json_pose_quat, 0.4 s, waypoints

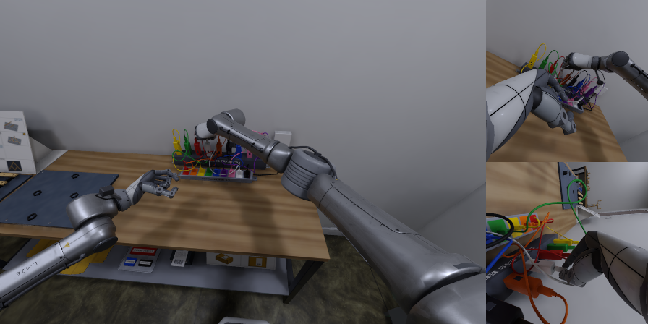R 813 230 166, 69 19 -70, -27 96 0, 0, tips 17 39 134, 17 60 136, 7 49 68, -11 47 60. L 509 257 187, 23 -91 -34, -97 -25 1, 15, tips 16 -29 122, 18 -72 123, 7 -47 80, -11 -43 71. Base. Head 4 42. Camera 135 9 644, 74 5 -67, 7 -100 0
{"right": {"position": [0.813, 0.230, 0.166], "rotation": [0.383, -0.125, 0.914, 0.053], "gripper": 0.000, "thumb": [0.017, 0.039, 0.134], "index": [0.017, 0.060, 0.136], "middle": [0.007, 0.049, 0.068], "ring": [-0.011, 0.047, 0.060]}, "left": {"position": [0.509, 0.257, 0.187], "rotation": [0.354, 0.648, -0.500, 0.453], "gripper": 0.015, "thumb": [0.016, -0.029, 0.122], "index": [0.018, -0.072, 0.123], "middle": [0.007, -0.047, 0.080], "ring": [-0.011, -0.043, 0.071]}, "base": [0.000, 0.000, 0.000], "head": [0.074, 0.737]}

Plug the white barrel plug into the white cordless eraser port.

{"right": {"position": [0.814, 0.228, 0.153], "rotation": [0.378, -0.125, 0.916, 0.051], "thumb": [0.021, 0.072, 0.119], "index": [0.024, 0.027, 0.119], "middle": [0.007, 0.048, 0.068], "ring": [-0.011, 0.046, 0.061]}, "left": {"position": [0.510, 0.257, 0.186], "rotation": [0.354, 0.648, -0.500, 0.452], "thumb": [0.017, -0.029, 0.122], "index": [0.018, -0.073, 0.123], "middle": [0.006, -0.047, 0.080], "ring": [-0.011, -0.043, 0.072]}, "head": [0.073, 0.737]}
